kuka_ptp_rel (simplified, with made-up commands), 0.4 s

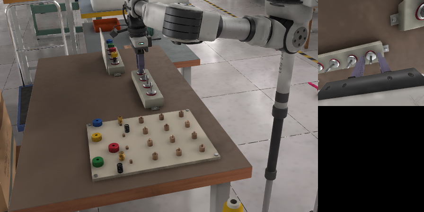R joints -17 104 91 105 77 86 94, 632 -290 48, -1 0 -100, -3 -100 0, 36. Torso joints 585. Base. Camera 862 936 527, -21 -86 -46, -97 25 -4

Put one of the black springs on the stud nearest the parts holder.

PTP_REL {A1 -4.14, A2 2.75, A3 -4.17, A4 -0.05, A5 -3.66, A6 3.12, A7 3.25}
GRIP(21.4)
